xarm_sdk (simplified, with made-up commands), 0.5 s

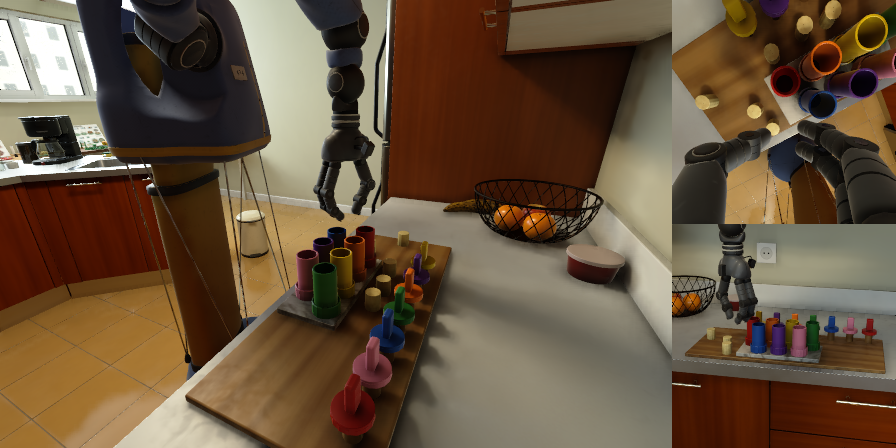R 532 -399 136, 0 -2 -100, -77 -64 1, 32, tips 0 -28 177, 15 27 179, -15 27 178. Base. Camera 617 -1074 365, -15 92 -37, 99 15 -2
arm.set_servo_cartesian([532.1, -399.4, 136.3, 179.4, -0.8, -50.0])
arm.set_gripper_position(179)
arm.move_thumb(0.0, -28.0, 176.8)
arm.move_index(15.2, 26.7, 178.6)
arm.move_middle(-15.2, 26.6, 178.0)
base.move(0.0, 0.0, 0.0)

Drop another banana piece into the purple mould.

arm.set_servo_cartesian([536.6, -367.5, 81.6, 179.8, -0.5, -50.0])
arm.set_gripper_position(180)
arm.move_index(15.2, 26.8, 178.5)
arm.move_middle(-15.2, 25.9, 177.8)
